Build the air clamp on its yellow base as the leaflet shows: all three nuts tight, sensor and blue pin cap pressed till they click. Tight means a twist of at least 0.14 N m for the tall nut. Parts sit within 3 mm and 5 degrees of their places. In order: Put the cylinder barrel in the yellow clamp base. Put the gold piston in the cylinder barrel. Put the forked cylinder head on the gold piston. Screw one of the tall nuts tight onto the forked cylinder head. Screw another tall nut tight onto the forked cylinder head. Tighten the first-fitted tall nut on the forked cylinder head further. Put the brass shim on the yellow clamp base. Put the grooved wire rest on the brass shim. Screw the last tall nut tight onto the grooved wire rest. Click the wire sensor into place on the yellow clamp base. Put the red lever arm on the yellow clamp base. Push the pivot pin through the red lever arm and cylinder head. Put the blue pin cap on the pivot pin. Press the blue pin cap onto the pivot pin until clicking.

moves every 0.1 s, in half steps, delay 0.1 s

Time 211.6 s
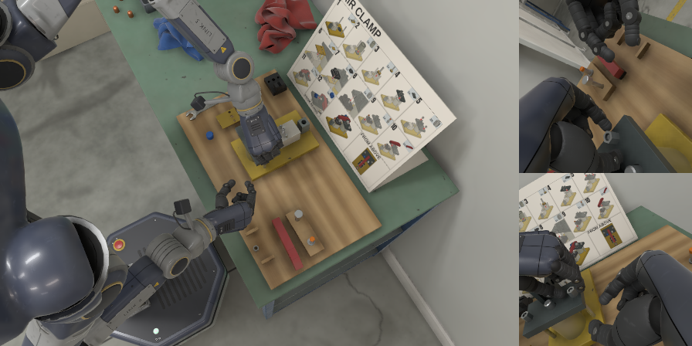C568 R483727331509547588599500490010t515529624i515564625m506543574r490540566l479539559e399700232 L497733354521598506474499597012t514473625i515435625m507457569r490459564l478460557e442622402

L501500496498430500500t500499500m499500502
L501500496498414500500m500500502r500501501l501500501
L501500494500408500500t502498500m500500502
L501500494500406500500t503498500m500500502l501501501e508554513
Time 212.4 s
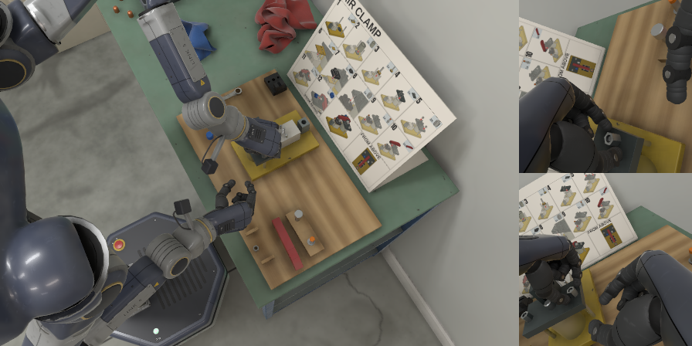C568 R483727331509547588599500490010t515529624i515564625m506543574r490540566l479539559e399700232 L497732354503598521401500516010t515471625i515435625m506457574r490460566l479461560e444635405

L498500498500484500500
hold
hold
L496500499t501495499i500503500
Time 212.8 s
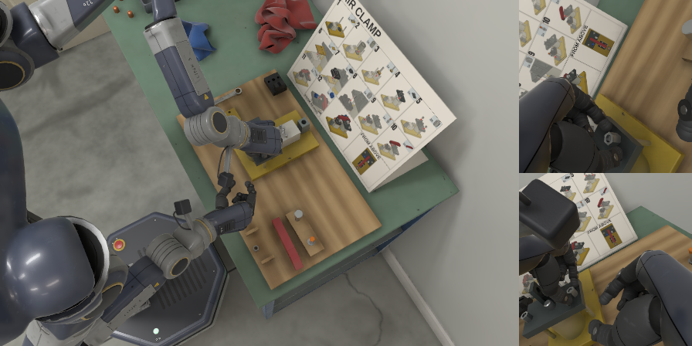C568 R483727331509547588599500490010t515529624i515564625m506543574r490540566l479539559e399700232 L497733353498598521400499494010t515471625i515436625m506456574r490460566l479461560e446638402

L496500497500498500500i500504500
Lt500495500
L498500500500502500500t499497500i500504500
L498500502500512500500t499497500i500505500e495492505
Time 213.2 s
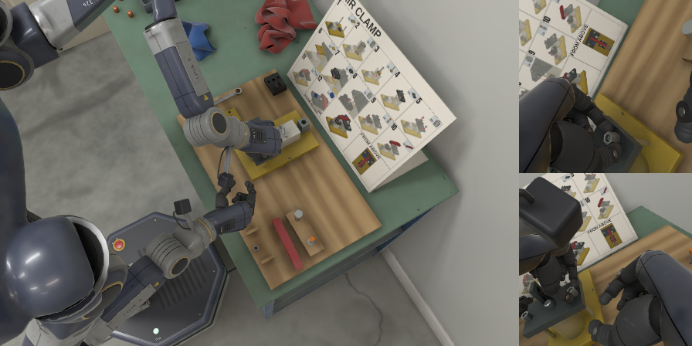C568 R483727331509547588599500490010t515529624i515564625m506543574r490540566l479539559e399700232 L497733353498598521400499493004t516466624i515438625m506456574r490460566l479461560e446639402

L496500501500522500500t500501500
L496500501500524500500
L496500499500524500500t500494498i501506498m500500499r500500499l500500499
L496500499500516500500t501488496i502512495m500500497r500500497l500500497
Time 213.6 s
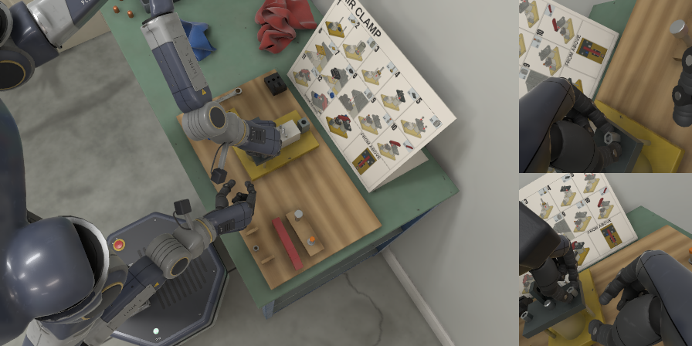C568 R483727331509547588599500490010t515529624i515564625m506543574r490540566l479539559e399700232 L497732353501598521400499507003t515467625i515440626m506456574r490460566l479461560e445637404

Lt501483495i503516494l501500497
Lt501485495i503516494m500500497r500500497
Lm500500497r500500497l501499497
L498500498500502500500t501483493i503519492m500500497
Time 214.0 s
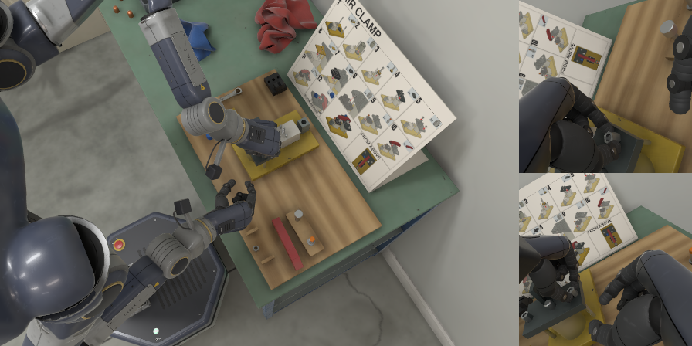C568 R483727331509547588600500490010t515529624i515564625m506543574r490540566l479539559e399700232 L497732353502598521401499514000t516464624i516441625m506456571r490460563l479461557e444636405

L498500498500514500500t502472487i505529485m500500497r500500497e495490505
L496500499500524500500t503467484i507533482m500500497r500499497l500500498
L496500499500518500500i507533482m500500497l500500498
Lm500500497r500499497l500500498
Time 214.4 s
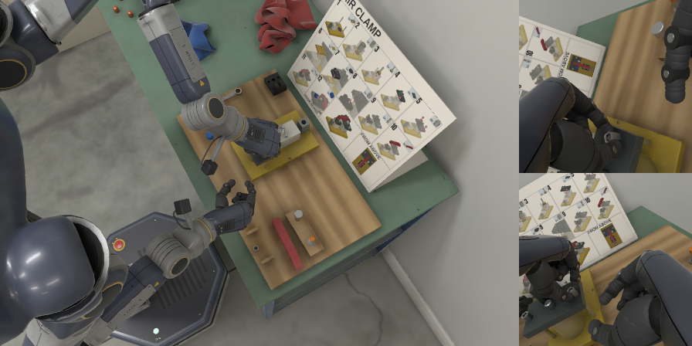C568 R483727331509547588600500490010t515529624i515564625m506543574r490540566l479539559e399700232 L497733354505598521403499525000t517463624i516441625m506456567r490460560l479460554e443635407

Li507534481m500500497l500499498
Lm500500497r500499498
hold
L496500497500508500500
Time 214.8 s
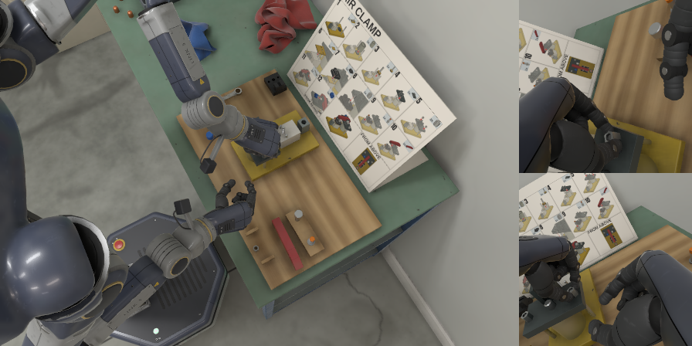C568 R483727331509547588600500490010t515529624i515564625m506543574r490540566l479539559e399700232 L497733354505598521403499526000t518463624i516442625m507456564r490459557l478459551e442635407

L496500497500512500500t500468484m500499499r500499499l500499499
L496500497498510500500
hold
L496500497500502500500
